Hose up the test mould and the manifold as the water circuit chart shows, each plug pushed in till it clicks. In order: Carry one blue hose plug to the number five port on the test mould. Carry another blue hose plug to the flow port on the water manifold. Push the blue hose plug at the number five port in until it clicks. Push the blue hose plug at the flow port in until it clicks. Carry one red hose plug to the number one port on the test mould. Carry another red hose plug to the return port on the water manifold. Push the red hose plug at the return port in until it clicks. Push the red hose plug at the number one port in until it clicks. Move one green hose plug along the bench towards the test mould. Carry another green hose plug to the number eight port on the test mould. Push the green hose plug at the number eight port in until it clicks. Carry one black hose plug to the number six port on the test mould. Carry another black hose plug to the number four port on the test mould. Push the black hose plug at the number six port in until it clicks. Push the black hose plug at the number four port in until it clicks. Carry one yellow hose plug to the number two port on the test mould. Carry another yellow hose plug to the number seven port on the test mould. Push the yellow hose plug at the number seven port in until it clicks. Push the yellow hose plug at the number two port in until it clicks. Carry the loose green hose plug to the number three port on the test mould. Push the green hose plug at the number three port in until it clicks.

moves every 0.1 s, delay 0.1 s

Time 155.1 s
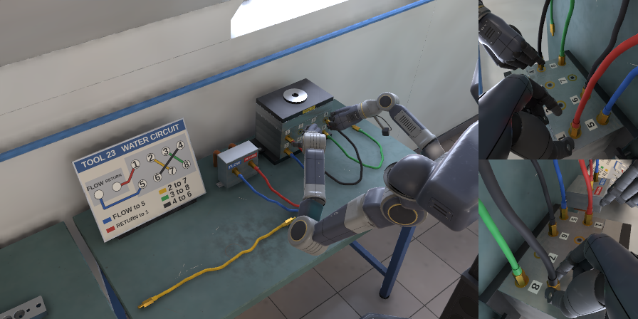C542 R592775609462562569418512444003t516535624i515561626m507545563r490543556l478542551e677765535 L557767573447558562419488443019t515477624i515429625m506457574r490459566l479461560e551754455

R500499500500501500500t501521492i504477491
Rt502525490i505474489
Rt502528488i505471487
Rt503534483i507465482
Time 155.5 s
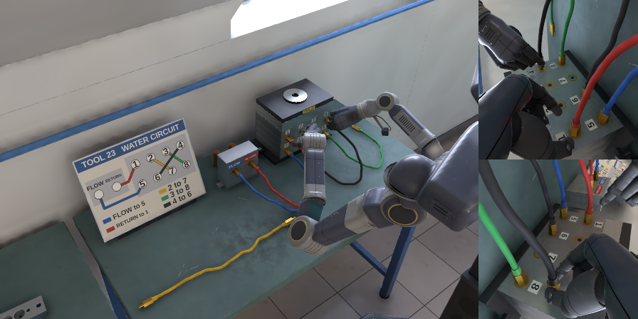C542 R592775609463562569417512445002t516535624i515561626m507545563r490543556l478542551e676765535 L557767573447558562419488443019t515477624i515429625m506457574r490459566l479461560e551754455

R500499503t504538480i508462479
R500500506t503532484i506467483r500500499
R499499508t503531485i506468484
R499498510t503534483i507464481
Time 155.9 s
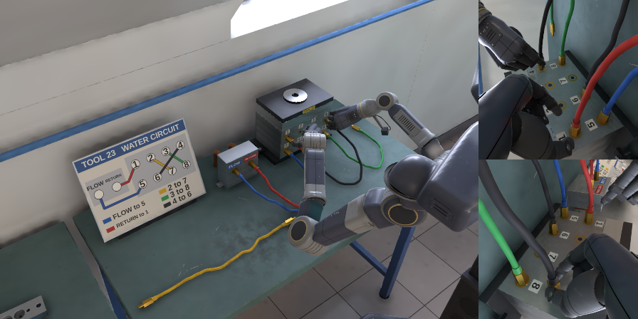C542 R592775609463562569418512445002t516536624i515561626m507545563r490543556l478542551e676765536 L557767573447558562419488443019t515477624i515429625m506457574r490459566l479461560e551754455

R499498510t504537479i508461478
R499498511
hold
Rt503536480
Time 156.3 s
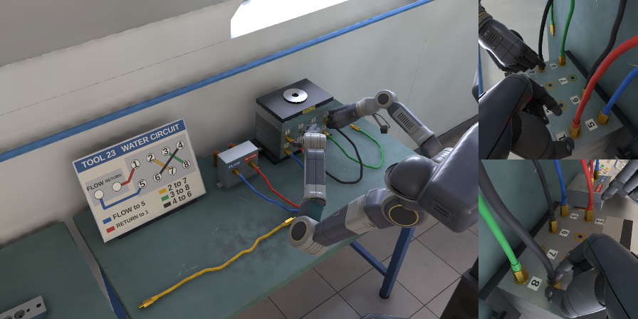C542 R592775611462563568418512444001t517537623i516561626m507545563r490543555l478542551e675763538 L557767572447558563419488443019t515477624i515429625m506457574r490459566l479461560e551754455

R499499509
hold
hold
R500498506t502532484i506463480
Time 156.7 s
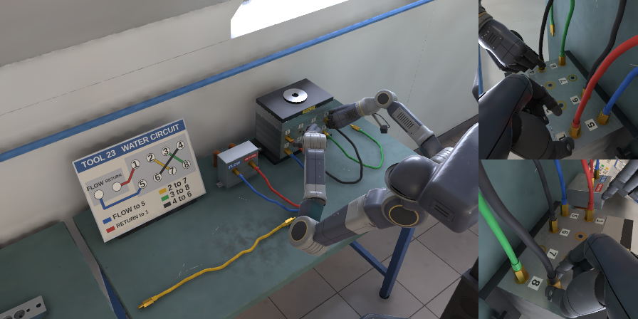C542 R591775611462563568418512444001t517537623i516562626m507545563r490543555l478542551e675763538 L557767573447558563419488443019t515477624i515429625m506457574r490459566l479461560e551754455

R501499503t502528487i506467484
R501499502t501514495i502483494
R501499502t500501500i500501500
Rt500499500i500502500
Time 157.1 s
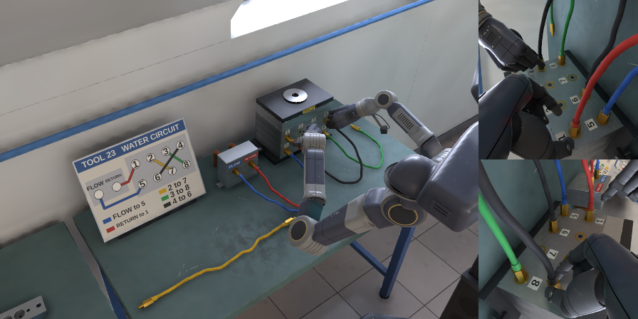C542 R591775611463562569418512444002t517536624i516562626m507545563r490543555l478542551e675764537 L557767573447558562419488443019t515477624i515429625m506457574r490459566l479461560e551754455

Rt500498500i500503500
Rt500497499i500502499
Rt500494500i500503499m500499503r500498502l501499502
Rt498494500i499502499m500499507r500499503l500499503
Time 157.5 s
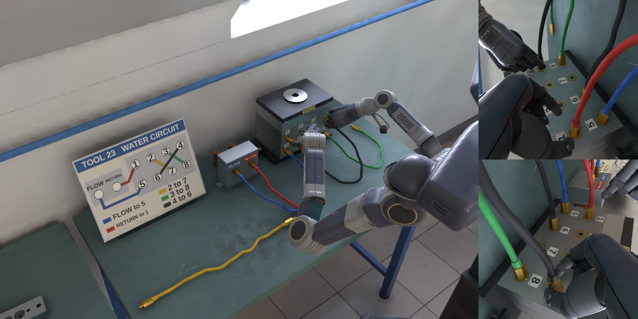C542 R591775612463562569417512445007t517533623i516566626m507545563r490543555l478542551e675764537 L557767573447558562419488443019t515477624i515429625m506457574r490459566l479461560e551754455

Ri499501500m500498507r500498507l501498506
R502500496501499500500t498498501i499499500m500500506l500499503
R504501491502498501500i500498500m500500502r500499503
R505501488503498502500m499500502r500500502l500500502
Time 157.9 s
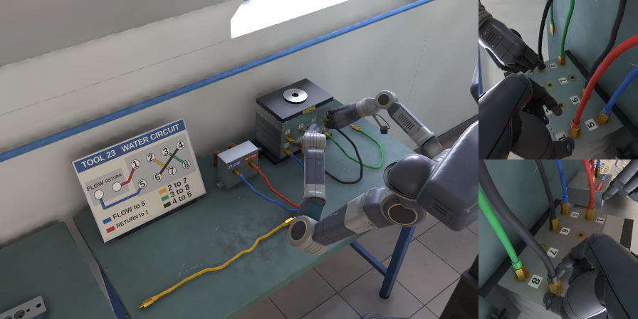C542 R592775611463561569417512445012t515528624i515568626m507543570r490541562l478540556e676764537 L557767573447558562419488443019t515477624i515429625m506457574r490459566l479461560e551754455

R505501489503498502500m499500502r500500502
R504501492
R502500496501499501500m500500502r500500502l501500502
Rm500501502r500500502
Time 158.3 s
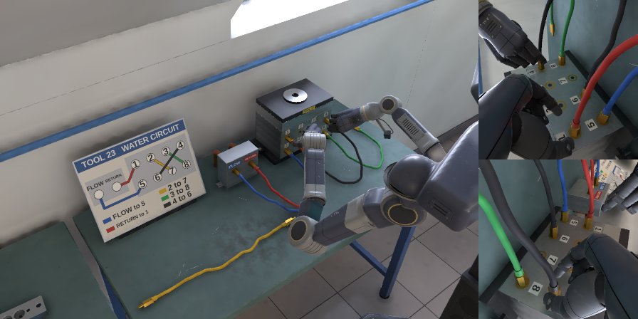C542 R594775607459558571419512443011t515528625i515566626m506543573r490540564l478540558e678767532 L557767573447558562419488443019t515477624i515429625m506457574r490459566l479461560e551754455

R501500500500500500500t500502500i500499500l501499502
Rt500506500i500495500l500499501
Ri500495500
Rt500506500i500494500
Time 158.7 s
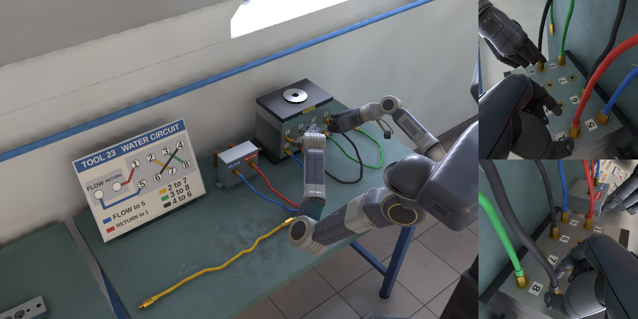C542 R594775607459558571419512443007t515531625i515564626m506544574r490540566l479539560e678767532 L557767573447558562419488443019t515477624i515429625m506457574r490459566l479461560e551754455

Rt500505500i501494500
Rt500503500i501494500
Rt500500499i501494500
Rt501508497i501493497m500500499l500500499
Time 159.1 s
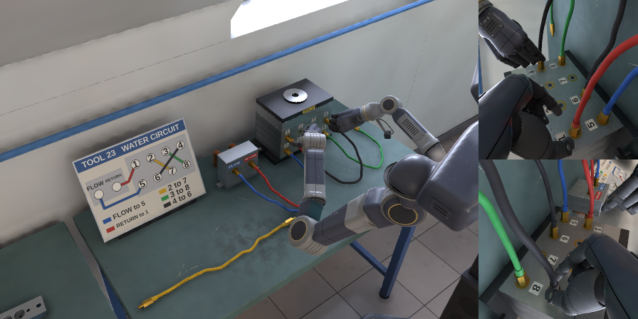C542 R594775607459558571419512443002t515535625i516559626m506544574r490540566l479539560e678767532 L557767573447558562419488443019t515477624i515429625m506457574r490459566l479461560e551754455

Rt501518494i502485494m500500497r500500497l501500498
Rt503526490i504478490l501500497
Rt503526490i504478490m500500497r500500497
R499498501i505477489m500500497r500500497l501500497
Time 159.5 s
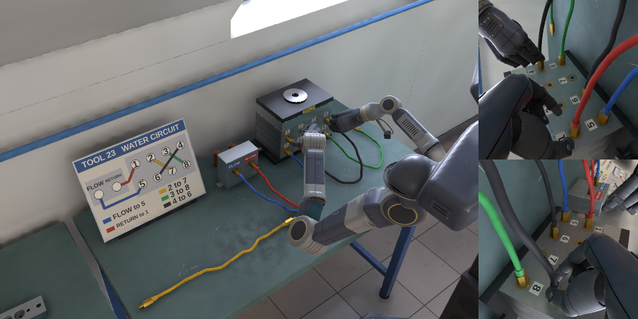C542 R594776607459558571419512443000t515536624i516557625m506544572r490540563l479539557e678767532 L557767573447558562419488443019t515477624i515429625m506457574r490459566l479461560e551754455

R497498505m500500497r500500497
R496497509m500500497r500500497l501500498
R496497512m500500497r500500497l500500498
R496497515
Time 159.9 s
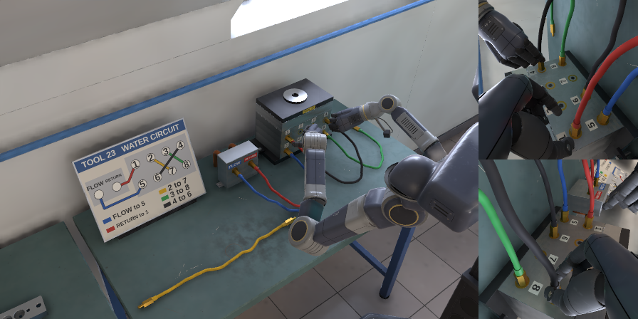C542 R593775608459558570419512442000t518536625i516555624m506544568r491540560l480539555e678766533 L558767572447558563419488443019t515477624i515429625m506457574r490459566l479461560e551754455

R495496518i504479491m500500497r499501497l500501498
R496496518
hold
R499496512m500500497r500501499l500501499
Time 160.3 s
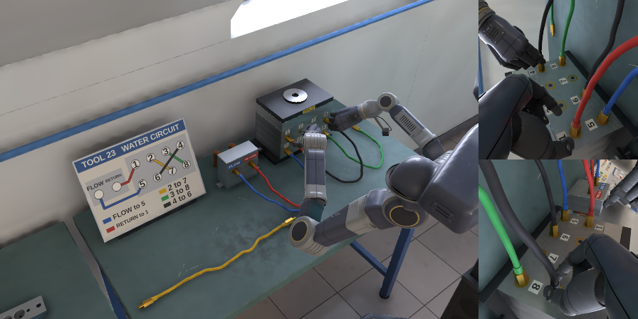C542 R592776609458559569420512441000t519537624i517556625m506544565r490541557l479540552e677764536 L557767572447557563419488442019t515477624i515429625m506457574r490459566l479461560e551754455

R501497506
R502498500
R504498495i504478490r500501499l500501499
R504497493
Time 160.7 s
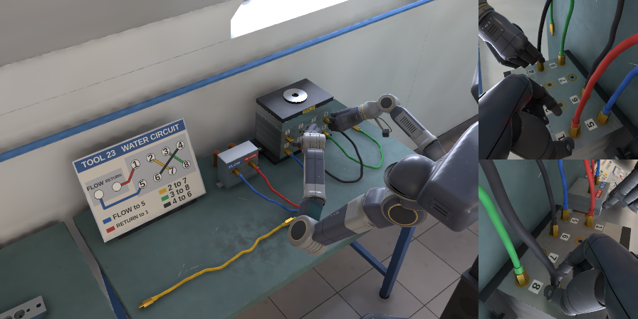C542 R592776609459558570419512442000t518537624i516556625m506545563r490542557l479541552e677766534 L557768573447558562419488443019t515477624i515429625m506457574r490459566l479461560e551754455

hold
hold
R502498497
R501498498
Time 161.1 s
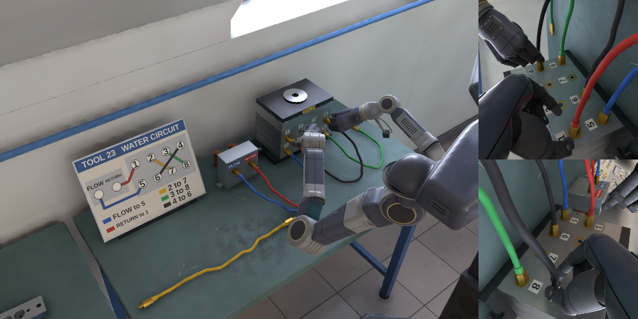C542 R593775609459558571419512443000t517537624i516556625m506545563r490542556l478542551e678766533 L557767573447558562419488443019t515477624i515429625m506457574r490459566l479461560e551754455

hold
hold
Ri504477490r499501500
R502498497t501521492i504481492m500500501r500501501l500500501
R503498496t499506497i501495497m500500502r500499502
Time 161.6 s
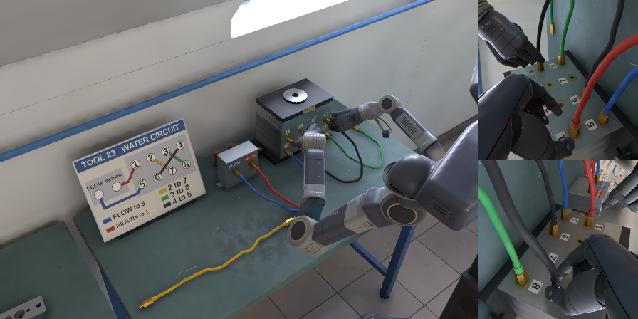C542 R593775609459558571419512443000t517537624i516556625m506545563r490542556l478542551e678766533 L557767573447558562419488443019t515477624i515429625m506457574r490459566l479461560e551754455

R503497495t499490500i496512500m500499509r500498505l501498505
R502496494t499484501i494519502m500500508r500498509l501497507
R501494494t500482501i497518501m500500506r500499507
R502496496t500491500i497509500l500499504
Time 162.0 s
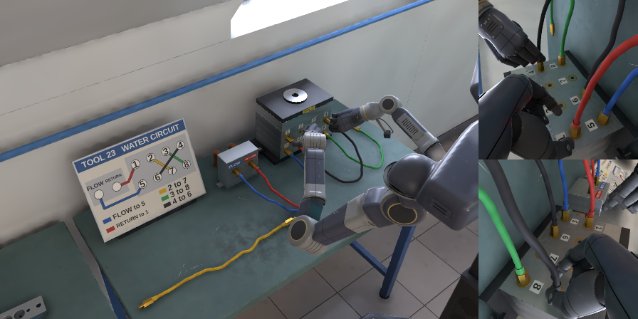C542 R594776608459558570419512443001t515535624i518560625m506544568r490541560l478540554e678767532 L557767573447558562419488443019t515477624i515429625m506457574r490459566l479461560e551754455

R503490495t500497500i498502500m500499503r500500502
R505482494
R506478492t500501500i500498500m500500502
R506479492
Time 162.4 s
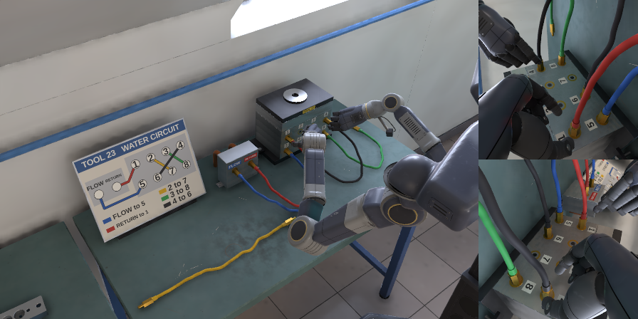C542 R594772606459558571419512443020t515522624i515572625m506543573r490540566l478539559e679767532 L557767573447558562419488443019t515477624i515429625m506457574r490459566l479461560e551754455

R503487495
R501496498
hold
hold
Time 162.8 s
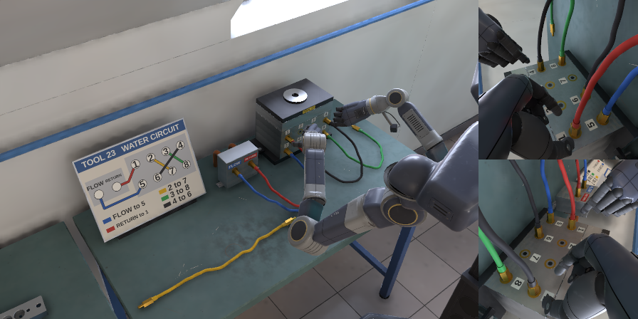C542 R596765604459558571419512443019t515523624i515571625m506543574r490540566l478539559e679766533 L557767573447558562419488443019t515477624i515429625m506457574r490459566l479461560e551754455

R499496489500504500500 L502494495
R497493478500508500500 L503488490
R495494473500511500500 L496488479500496500500
R495496473500513500500 L487491470500490500500
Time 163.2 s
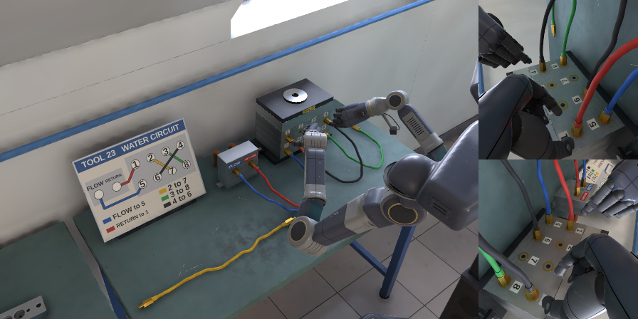C542 R596764600463558573416512448019t515523624i515571625m506543574r490540566l478539559e679768530 L558765571447558562419488443019t515477624i515429625m506457574r490459566l479461560e551754454

R495497475500514500500 L478496463500486500500
R495497477500514500500 L473498460500484500500
R496498477500514500500 L471499459500484500500
R496499477500514500500 L471499459500484500500
